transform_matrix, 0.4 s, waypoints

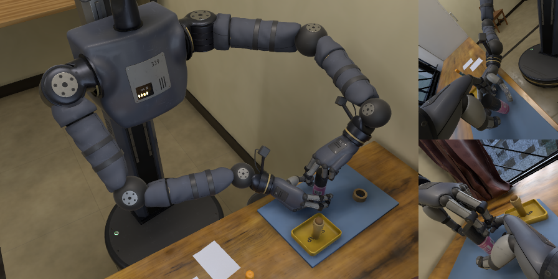R 571 239 53, 23 92 -30, 97 -25 -1, 66, tips 16 6 124, 24 87 126, 7 87 125, -10 41 61, -22 40 56. L 571 244 105, -2 -1 -100, 26 97 -1, 66, tips 16 -7 124, 24 -87 126, 5 -87 125, -10 -41 61, -22 -40 55. Base. Camera 976 -410 914, -60 42 -67, 61 79 -5
right matrix: 0.080 0.969 0.232 0.571 0.292 -0.245 0.924 0.239 0.953 -0.007 -0.303 0.053; gripper: 0.066; thumb: 0.016 0.006 0.124; index: 0.024 0.087 0.126; middle: 0.007 0.087 0.125; ring: -0.010 0.041 0.061; little: -0.022 0.040 0.056
left matrix: -0.966 0.259 -0.021 0.571 0.259 0.966 -0.008 0.244 0.018 -0.013 -1.000 0.105; gripper: 0.066; thumb: 0.016 -0.007 0.124; index: 0.024 -0.087 0.126; middle: 0.005 -0.087 0.125; ring: -0.010 -0.041 0.061; little: -0.022 -0.040 0.055
base: 0.000 0.000 0.000

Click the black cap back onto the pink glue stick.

right matrix: 0.080 0.970 0.232 0.562 0.292 -0.245 0.924 0.203 0.953 -0.006 -0.303 0.062; gripper: 0.070; thumb: 0.016 0.004 0.124; index: 0.024 0.090 0.126; middle: 0.007 0.088 0.125; ring: -0.010 0.041 0.065; little: -0.022 0.040 0.058
left matrix: -0.966 0.259 -0.021 0.572 0.259 0.966 -0.008 0.245 0.018 -0.013 -1.000 0.144; gripper: 0.070; thumb: 0.016 -0.005 0.124; index: 0.024 -0.090 0.126; middle: 0.006 -0.089 0.125; ring: -0.010 -0.041 0.064; little: -0.021 -0.039 0.058
